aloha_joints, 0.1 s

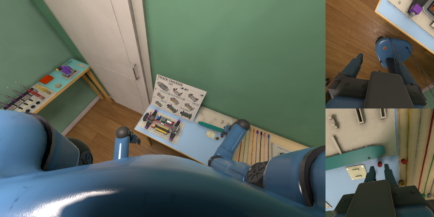R joints 38 7 84 0 -90 -18, 393 -458 868, 0 0 -100, -34 -94 0, 28. L joints 11 -29 122 0 -93 -11, 255 250 904, 0 0 -100, 0 -100 0, 94. Torso joints 818. Base. Camera 96 7 1727, 49 5 -87, 11 -99 0
[0.194, -0.499, 2.127, 0.000, -1.627, -0.194, 1.00, 0.658, 0.114, 1.465, 0.001, -1.577, -0.316, 0.30, 0.818, 0.000, 0.000, 0.000]

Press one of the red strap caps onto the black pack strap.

[0.195, -0.499, 2.127, 0.000, -1.627, -0.195, 1.00, 0.658, 0.113, 1.466, 0.001, -1.577, -0.316, 0.30, 0.818, 0.000, 0.000, 0.000]
